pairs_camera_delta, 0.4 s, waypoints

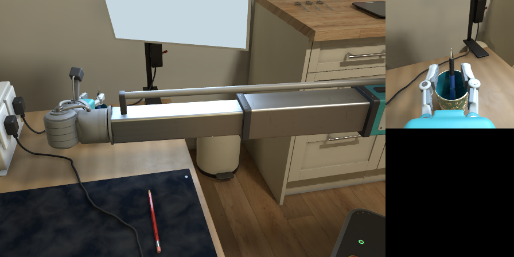R -258 -81 946, 7 -41 91, 100 5 -6, 32. Camera 1329, 0 -84 -54

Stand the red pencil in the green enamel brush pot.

position x=+1 y=-71 z=-45
